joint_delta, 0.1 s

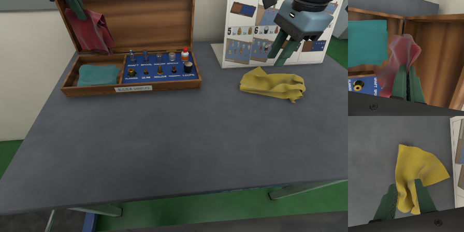R joints 139 46 -88 82 -83 103 -54, 592 -322 120, 0 -1 -100, 100 0 0, 31. L joints 139 18 -77 45 -106 93 110, 748 232 190, 36 5 -93, 93 -9 36, 2. Torso joints 262. Base. Head -4 53. Camera 231 -5 353, 60 -4 -80, -7 -100 0

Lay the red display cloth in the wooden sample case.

L503491495493507512429501
